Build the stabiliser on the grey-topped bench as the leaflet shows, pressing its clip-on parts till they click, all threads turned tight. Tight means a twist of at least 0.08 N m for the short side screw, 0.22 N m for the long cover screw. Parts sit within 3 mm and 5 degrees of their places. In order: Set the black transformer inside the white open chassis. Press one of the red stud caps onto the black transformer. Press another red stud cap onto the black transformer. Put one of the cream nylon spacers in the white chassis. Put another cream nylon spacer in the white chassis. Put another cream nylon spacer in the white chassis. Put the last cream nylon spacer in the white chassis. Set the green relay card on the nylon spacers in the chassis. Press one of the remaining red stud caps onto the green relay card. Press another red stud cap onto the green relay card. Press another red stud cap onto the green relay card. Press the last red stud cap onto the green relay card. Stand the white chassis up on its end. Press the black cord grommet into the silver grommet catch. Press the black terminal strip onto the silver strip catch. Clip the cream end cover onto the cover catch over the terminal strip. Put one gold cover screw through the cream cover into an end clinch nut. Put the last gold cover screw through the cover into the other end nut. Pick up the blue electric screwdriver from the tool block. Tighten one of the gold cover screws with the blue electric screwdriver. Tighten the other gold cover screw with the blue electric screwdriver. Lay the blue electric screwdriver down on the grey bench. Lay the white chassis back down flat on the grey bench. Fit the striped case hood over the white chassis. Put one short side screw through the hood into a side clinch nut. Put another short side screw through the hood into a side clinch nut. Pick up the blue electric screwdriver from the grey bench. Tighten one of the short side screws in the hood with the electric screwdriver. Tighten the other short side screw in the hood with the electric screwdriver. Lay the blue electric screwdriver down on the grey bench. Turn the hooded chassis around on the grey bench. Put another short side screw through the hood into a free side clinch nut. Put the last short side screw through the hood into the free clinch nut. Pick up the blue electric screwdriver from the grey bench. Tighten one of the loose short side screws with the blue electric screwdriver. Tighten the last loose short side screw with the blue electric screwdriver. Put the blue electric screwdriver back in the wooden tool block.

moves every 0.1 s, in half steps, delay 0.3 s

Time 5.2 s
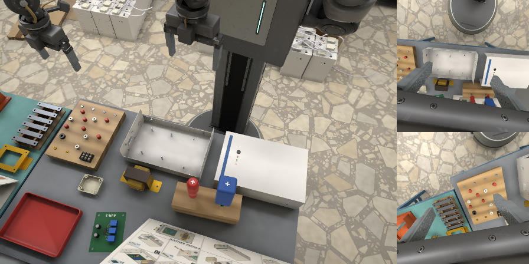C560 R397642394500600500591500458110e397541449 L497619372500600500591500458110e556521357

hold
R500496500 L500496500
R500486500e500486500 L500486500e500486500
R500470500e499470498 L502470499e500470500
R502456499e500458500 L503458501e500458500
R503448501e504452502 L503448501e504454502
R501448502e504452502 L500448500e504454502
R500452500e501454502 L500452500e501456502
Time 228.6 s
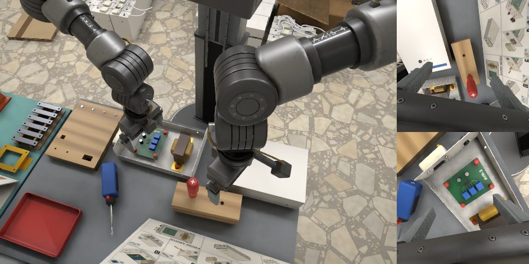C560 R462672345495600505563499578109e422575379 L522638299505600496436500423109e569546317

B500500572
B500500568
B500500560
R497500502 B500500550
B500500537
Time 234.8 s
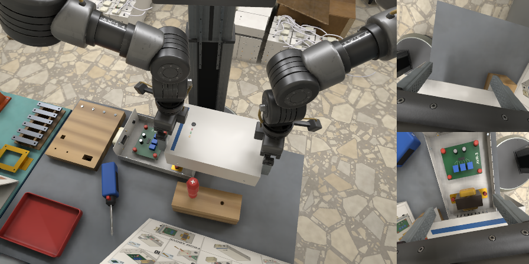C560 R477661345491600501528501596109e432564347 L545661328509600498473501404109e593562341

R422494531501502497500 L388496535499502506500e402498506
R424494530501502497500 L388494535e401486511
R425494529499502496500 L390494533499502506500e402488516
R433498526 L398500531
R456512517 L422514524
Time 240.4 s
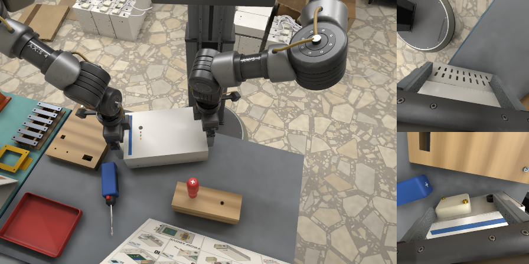C560 R439685349498600499487501599109e393578363 L508686362502600500513499401109e558589343

R493498504 L506496508
R489496502 L512496504
R492496498
L504498499
hold
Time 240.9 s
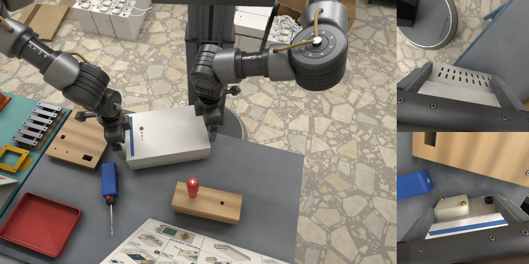C560 R439685349500600500481500598109e393578363 L509686365501600499519499402109e558590344

hold
R498474497 L500476500
R500448490502498499460 L502450499e498448489
R510438483507490488460 L505430497500504500500e501428487
R524446479513482477460 L511428488500514500500e508430490
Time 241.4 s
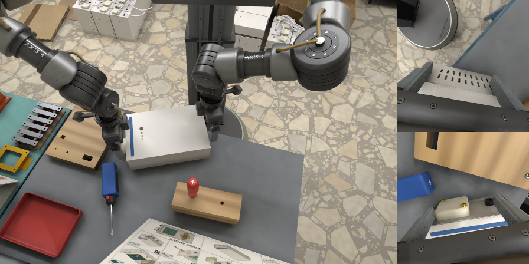C560 R438684349500600500481500598109e392577363 L510685365501600499519499402109e559590343

R539462476520470462460 L525450466501534497500
R551478472527460450460 L542476440498556494500
R555486470531458445460 L550490428498566494500
R555486470531458445462 L552494426498568494500
R554482473529458447500 L552494426498568494500
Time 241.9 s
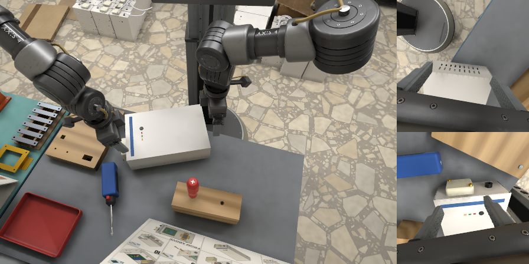C560 R444671344519597513463495593069e389570365 L514670360502600499502499400109e562575341

R549484479527460450500 L551492429497568495500
R535502484520472462500 L550490428497568495500e536466500
R520522491512484478500 L549494430497568495500
R508520497505492489500 L544504436497562495500
R502508499 L535516448497550495500
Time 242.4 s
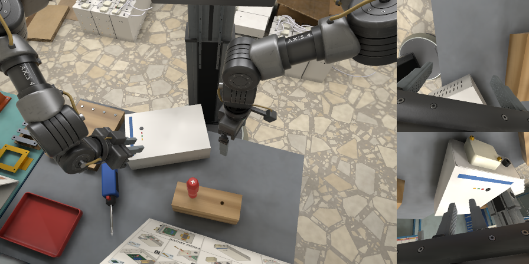C560 R457668337548573550430497571024e405576355 L527668341505600495443498418109e574567339

L521528467498532497500
L510536486499516498500
L503526498
hold
L500500500
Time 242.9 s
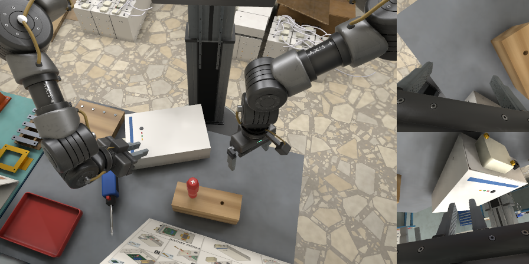C560 R459671336550567555426500567024e416581352 L536672328505599491414500449109e581565340

hold
B500500499
B497500491
B491500476
R498500504 L497498502500502500500 B485501458
R493498507 B481501443
L492494506 B478501435
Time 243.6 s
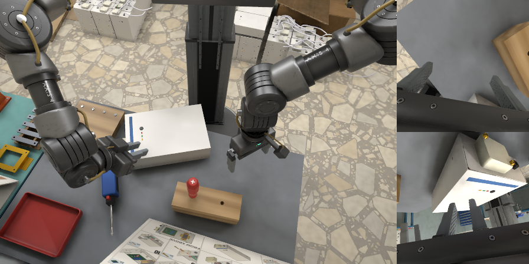C560 R458671336550567554427500568024e415581353 L536674327505599491413500451109e580567339

B477501434
B478501435
L504502499 B481501443
B485501456
B490500473
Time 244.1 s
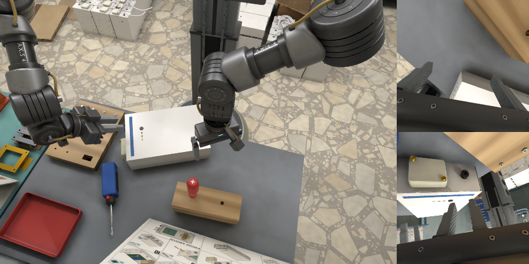C560 R436671360560567543442500581024e397581385 L510674335503599490405500470109e557567338

R502500496 L503500498 B496500489
L507502496
hold
L502502496
R501500502
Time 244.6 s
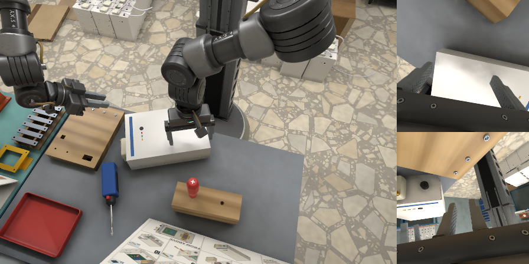C560 R424671379566567534454500589024e389581408 L494673344502599489401500484109e540567340

hold
R499500503
hold
hold
hold
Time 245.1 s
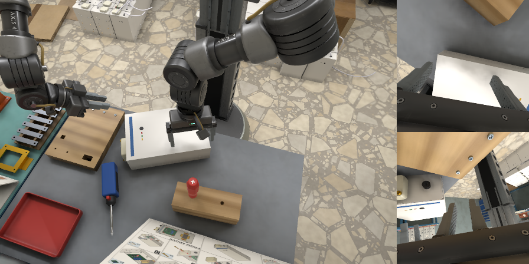C560 R425671378565567534454500589024e390581408 L495674343502599489401500484109e541567340

R501502502 L496498498
R499518503 L476496482
R501538502 L452494465
R500554500 L433492447
R499558498 L426494441
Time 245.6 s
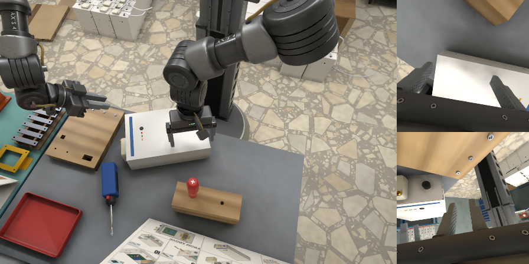C560 R425671378565567534454500589024e390581408 L495674343502599489401500484109e541567340

R498552501 L441510453
R501536502 L466524475
R501518502500500500500 L489520491
R503506501
L502502499
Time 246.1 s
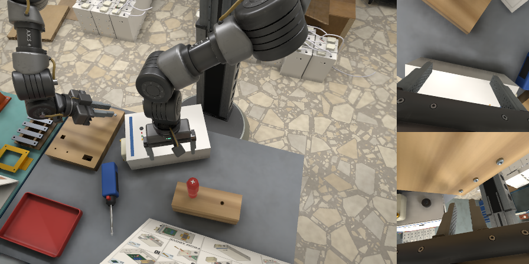C560 R425684378566567535454500589024e395591406 L480673331502599490401500484109e529570344

hold
hold
hold
hold
R511510505
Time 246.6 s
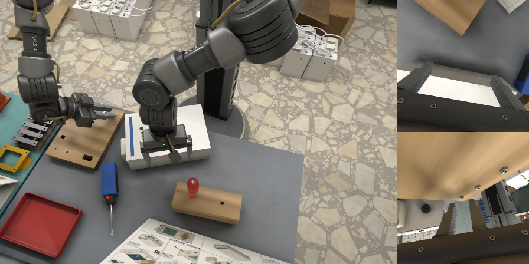C560 R425686378566567535453500589024e397593405 L478676329502599490401500484109e527572345

R518518509499500498500
R516516509
R505506504
hold
R500500500
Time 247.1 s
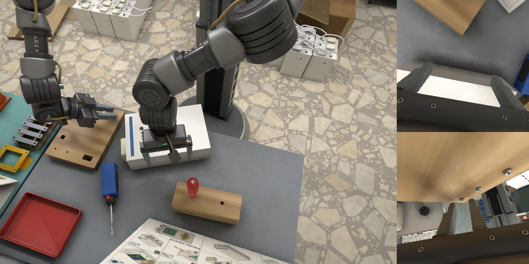C560 R427688379566567535453500589024e397595406 L478676329502599489401500484109e527572345

R500500500500500500476
hold
hold
hold
hold
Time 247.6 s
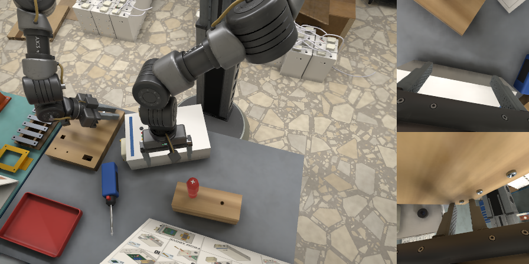C560 R428689380566567534454500589024e397596406 L478676329502599489401500484109e527572345

hold
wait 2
R500470500 L501520502
R501446502497498502500 L501540504500498500500
R506448506481486511500 L502546506
R515470512463474520500 L501540504
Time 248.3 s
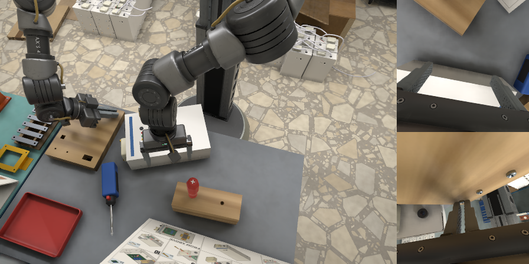C560 R428689380566567535453500589008e397596406 L478676329502599489401500484109e527572345

R519486514450466526500 L500524510
R521498513444464528500 L500510514
R519504511441462528500
R520504508443462529500e479468519
R521504510443464529500e480488521 L500500500
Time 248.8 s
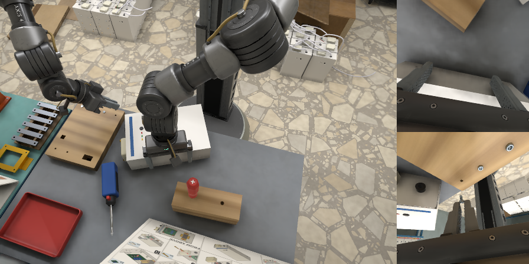C560 R430680382549584524436516575008e384581413 L478686331502599490401500483109e526580347

R522502507444464528500e481508522
R523502509444462528500
R522498507443462529500
R523498506443464529500
R525496505444466528500e482574541
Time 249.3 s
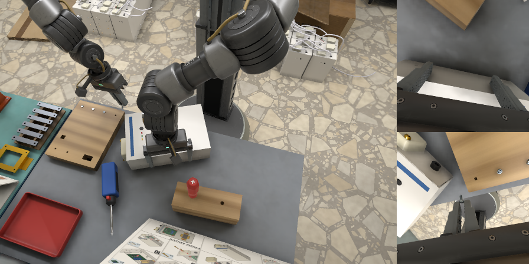C560 R436681384523596488411526537008e377577419 L478686332502599490401500483109e526580347

R521496503452470523500
R514500503464478517500
R513502501468482514500
R513508498470482513500
R511538488476486511500
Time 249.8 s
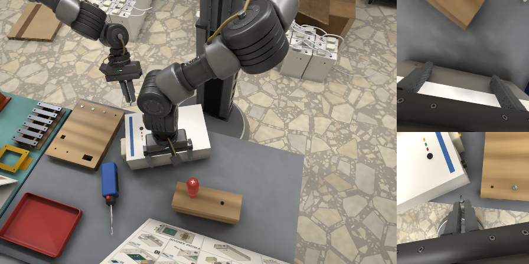C560 R442680386512585449401512497008e374590427 L478686332502599489401500483109e526580347

R506568477484492508500e524586539
R505566468491496504500e529556504
R505544465
R504522478
hold
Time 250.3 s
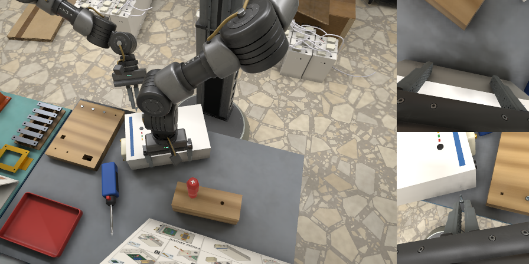C560 R445689384511575435401501484008e373611442 L478686332502599489401500483109e526580347

R500500500
R500500500
hold
R502500492
R500500486501498502500
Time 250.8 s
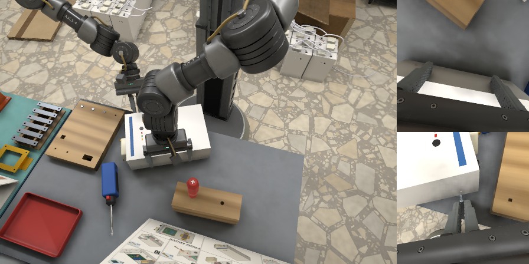C560 R446693380511575434401500484008e376614440 L478686332502599489401500483109e526580347

R500500483
R502500484
hold
hold
hold
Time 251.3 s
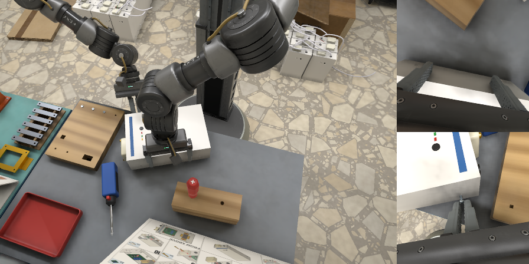C560 R446694377511575435401500483008e377614438 L478686332502599489401500483109e526580347

R502500499
R501500497
hold
hold
R501500497498500501512
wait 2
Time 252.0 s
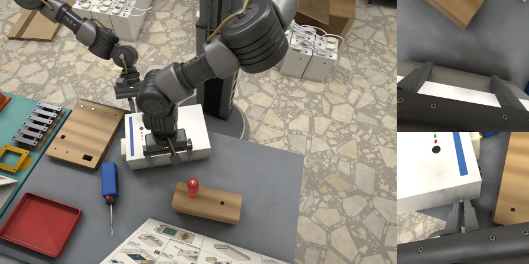C560 R446694376511575435401500483008e378613437 L478686332502599489401500483109e526580347

R500500500
hold
hold
hold
hold
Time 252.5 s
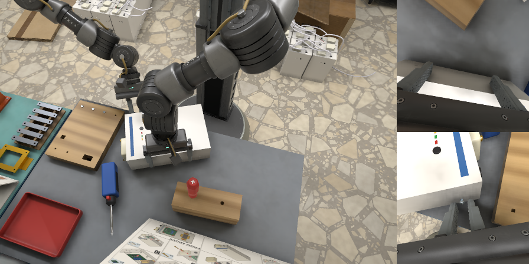C560 R446694376511575434401499483020e378614437 L478686332502599490401500483109e526580347

R497478514
R495454528502500499504
R490432536504506492500
R486430533509516484500e466442506
R479454519514532471500e476440492
R474482508522544461500
